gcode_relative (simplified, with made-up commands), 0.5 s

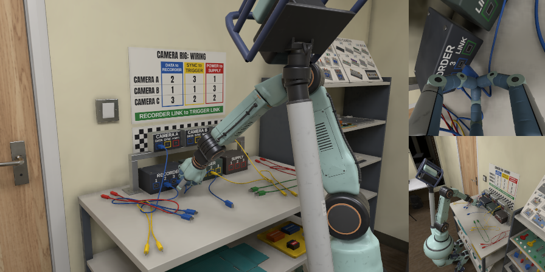R 523 149 888, 70 -2 -72, -72 0 -70, 1, tips 0 -7 130, 8 3 132, -9 3 132. Base. Camera -403 773 1296, 77 -61 -20, -62 -79 0

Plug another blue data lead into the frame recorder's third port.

G91 G1 X0.7 Y2.0 Z-0.9 A-0.2 B2.9 C2.2 S0.0
